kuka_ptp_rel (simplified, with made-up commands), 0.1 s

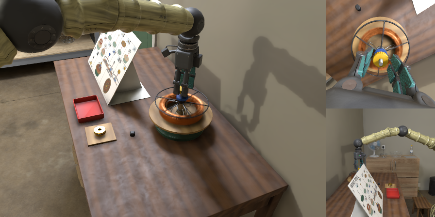R joints 116 11 13 45 -18 -72 72, 1018 -311 177, 1 0 -100, 94 33 1, 50. Torso joints 582. Camera 360 -819 697, 59 54 -60, 70 -72 4

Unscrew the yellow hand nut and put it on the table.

PTP_REL {A1 0.00, A2 -0.84, A3 -2.08, A4 -0.21, A5 2.28, A6 0.05, A7 10.17}
